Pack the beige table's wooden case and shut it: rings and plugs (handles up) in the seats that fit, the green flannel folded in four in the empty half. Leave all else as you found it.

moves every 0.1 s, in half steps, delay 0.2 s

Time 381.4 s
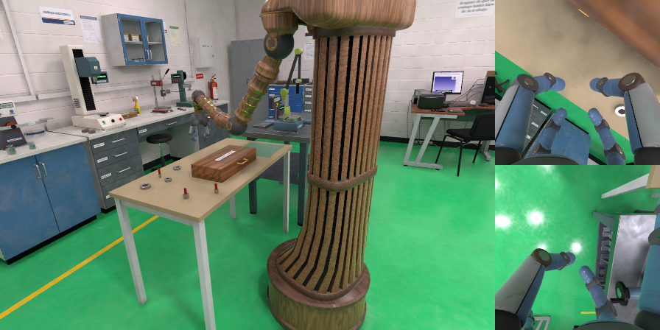C520 R657597780500600500474500597017t500481679i646500657m500518679r354500657e706461715 L416613701491596526572525435065t500543679i542500679m500458679r457500679e483575602

L465502491494530503500e437460490
L460506480493528501500e438458486
L456510467490524501500e439458483
L452512457489522499500e440458479
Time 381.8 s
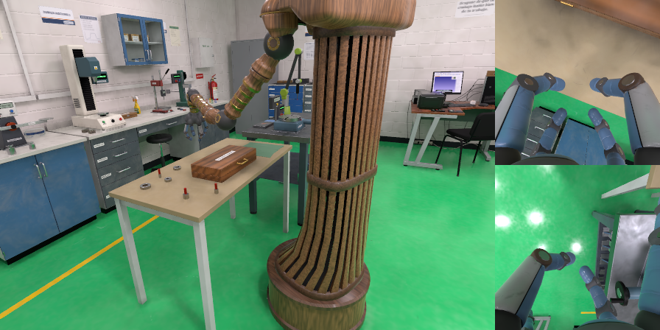C520 R657597780500600500474500597017t500481679i646500657m500518679r354500657e706461715 L409613702494597522553522418065t500543679i542500679m500458679r457500679e470567600

L449516447489520499500e444458478
L448516439487518501500e449458476
L449518435487516498500e453460475
L451518431487512498500e459464475
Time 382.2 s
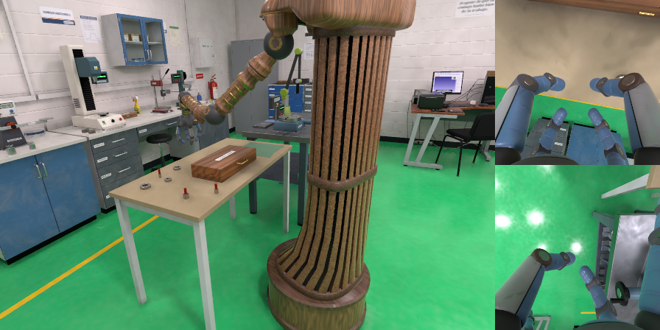C520 R657597780500600500474500597017t500481679i646500657m500518679r354500657e706461715 L398617692497599513539514409065t500543679i542500679m500458679r457500679e457558595

L455514433489508499500e466468477
L462512437490508498500e471470480
L469510445492506497500e477474486
L472508455493504498500e482480492
